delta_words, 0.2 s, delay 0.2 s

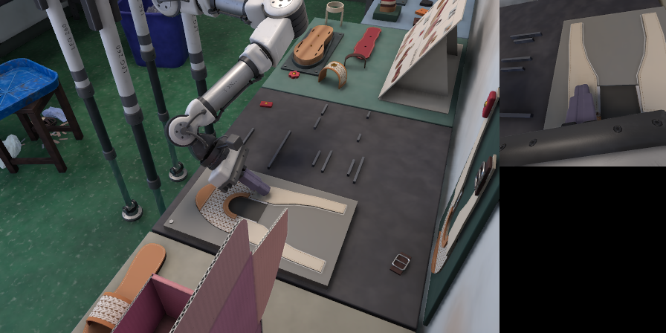R -4 673 621, 75 63 -19, -24 -1 -97, 0. Base. Camera 1485, -4 69 72, 100 5 0

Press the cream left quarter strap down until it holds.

R right 18 up 32 near 11 tipaway 1 cw 2 tipleft 1 open 40 B500500500
